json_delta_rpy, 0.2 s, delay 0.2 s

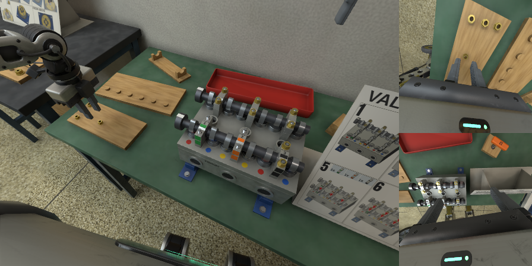R 468 -178 359, 0 0 -100, 0 -100 0, 110. L 397 429 72, 0 0 -100, 100 -9 0, 25. Base. Head 14 53. Camera 111 18 471, 58 15 -80, 25 -97 0

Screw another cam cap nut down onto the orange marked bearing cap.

{"left": {"position": {"x": 0.2, "y": -0.9, "z": -17.7}}}
